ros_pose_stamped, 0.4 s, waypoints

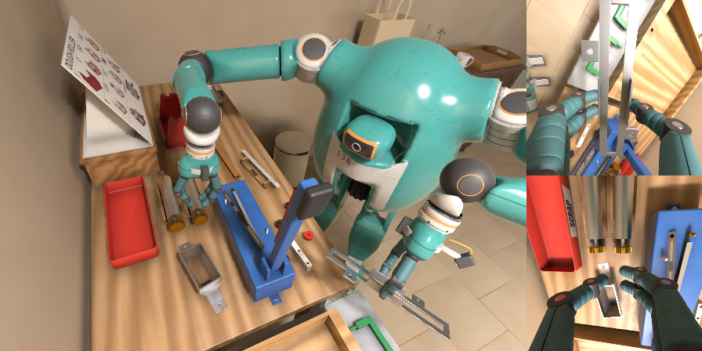R 456 -286 132, 12 -7 -99, -87 48 -14, 15, tips 0 -17 145, 12 15 146, -12 16 146. L 397 164 157, 40 -8 -91, 92 0 40, 39, tips 0 28 145, 12 -27 146, -12 -27 147. Base. Camera 766 90 654, -63 -39 -67, -58 81 7
right_pose: {position: {x: 0.4562, y: -0.2856, z: 0.1320}, orientation: {x: -0.509, y: 0.858, z: -0.061, w: 0.032}}
right_gripper: {position: 0.0150}
right_thumb: {thumb_x: 0.0000, thumb_y: -0.0168, thumb_z: 0.1449}
right_index: {index_x: 0.0115, index_y: 0.0151, index_z: 0.1463}
right_middle: {middle_x: -0.0115, middle_y: 0.0156, middle_z: 0.1462}
left_pose: {position: {x: 0.3969, y: 0.1636, z: 0.1568}, orientation: {x: 0.696, y: 0.687, z: 0.117, w: 0.172}}
left_gripper: {position: 0.0386}
left_thumb: {thumb_x: 0.0000, thumb_y: 0.0283, thumb_z: 0.1452}
left_index: {index_x: 0.0115, index_y: -0.0274, index_z: 0.1462}
left_middle: {middle_x: -0.0115, middle_y: -0.0274, middle_z: 0.1467}
base: {forward: 0.0000, left: 0.0000, turn_left: 0.000}

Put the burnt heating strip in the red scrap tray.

right_pose: {position: {x: 0.4353, y: -0.1292, z: 0.1175}, orientation: {x: -0.537, y: 0.825, z: 0.155, w: -0.080}}
right_gripper: {position: 0.0186}
right_thumb: {thumb_x: 0.0000, thumb_y: -0.0182, thumb_z: 0.1449}
right_index: {index_x: 0.0115, index_y: 0.0171, index_z: 0.1464}
right_middle: {middle_x: -0.0115, middle_y: 0.0173, middle_z: 0.1463}
left_pose: {position: {x: 0.3967, y: 0.1637, z: 0.1576}, orientation: {x: 0.696, y: 0.687, z: 0.117, w: 0.172}}
left_gripper: {position: 0.0239}
left_thumb: {thumb_x: 0.0000, thumb_y: 0.0115, thumb_z: 0.1402}
left_index: {index_x: 0.0115, index_y: -0.0145, index_z: 0.1424}
left_middle: {middle_x: -0.0115, middle_y: -0.0137, middle_z: 0.1427}
base: {forward: -0.0002, left: 0.0002, turn_left: 0.000}
